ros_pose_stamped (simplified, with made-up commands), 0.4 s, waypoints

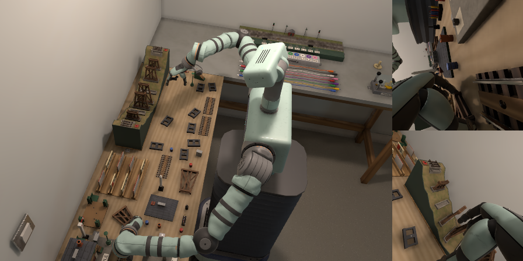R 429 -262 231, 0 0 -100, 97 26 0, 49, tips 13 -3 104, 12 82 105, 5 36 62. L 482 365 11, 57 -41 -71, 58 82 0, 31, tips 12 -10 105, 13 -70 105, 5 -37 56. Base. Camera 188 978 1394, 6 -64 -76, -98 -18 7
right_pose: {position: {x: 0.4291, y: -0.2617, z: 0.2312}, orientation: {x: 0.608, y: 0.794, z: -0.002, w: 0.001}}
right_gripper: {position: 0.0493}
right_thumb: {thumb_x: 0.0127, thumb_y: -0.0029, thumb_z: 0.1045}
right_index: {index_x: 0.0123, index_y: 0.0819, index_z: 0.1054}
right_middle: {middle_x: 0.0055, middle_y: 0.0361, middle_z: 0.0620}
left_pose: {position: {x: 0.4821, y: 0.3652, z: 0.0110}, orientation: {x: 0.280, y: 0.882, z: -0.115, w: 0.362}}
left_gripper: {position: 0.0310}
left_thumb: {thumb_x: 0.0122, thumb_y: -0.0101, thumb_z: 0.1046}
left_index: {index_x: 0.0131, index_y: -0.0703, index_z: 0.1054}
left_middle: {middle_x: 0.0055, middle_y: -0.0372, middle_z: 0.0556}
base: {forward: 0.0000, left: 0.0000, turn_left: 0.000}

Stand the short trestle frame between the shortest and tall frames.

right_pose: {position: {x: 0.4293, y: -0.2613, z: 0.2313}, orientation: {x: 0.608, y: 0.794, z: -0.002, w: 0.001}}
right_thumb: {thumb_x: 0.0124, thumb_y: -0.0035, thumb_z: 0.1045}
right_index: {index_x: 0.0125, index_y: 0.0821, index_z: 0.1052}
right_middle: {middle_x: 0.0055, middle_y: 0.0362, middle_z: 0.0621}
left_pose: {position: {x: 0.4874, y: 0.3436, z: 0.0694}, orientation: {x: 0.237, y: 0.900, z: -0.129, w: 0.343}}
left_gripper: {position: 0.0161}
left_thumb: {thumb_x: 0.0151, thumb_y: -0.0386, thumb_z: 0.0985}
left_index: {index_x: 0.0157, index_y: -0.0413, index_z: 0.0993}
left_middle: {middle_x: 0.0055, middle_y: -0.0372, middle_z: 0.0538}
base: {forward: 0.0000, left: -0.0001, turn_left: 0.000}
